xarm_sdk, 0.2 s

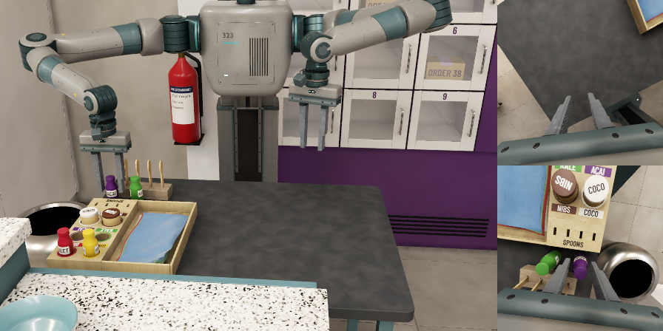R 511 -378 59, 0 0 -100, -8 -100 0, 47. L 529 185 199, 1 -1 -100, -43 -91 0, 38. Base. Camera 1843 41 731, -91 -2 -41, -2 100 -1
right.set_servo_cartesian([511.4, -378.0, 58.9, 180.0, 0.1, -4.5])
right.set_gripper_position(315)
left.set_servo_cartesian([528.9, 184.9, 199.0, 179.9, -0.6, -25.2])
left.set_gripper_position(255)
base.move(0.0, 0.0, 0.0)

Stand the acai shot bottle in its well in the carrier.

right.set_servo_cartesian([511.0, -377.9, 50.0, 180.1, -0.1, -4.5])
left.set_servo_cartesian([528.7, 185.0, 199.2, 179.9, -0.6, -25.2])
base.move(-0.1, 0.0, 0.0)
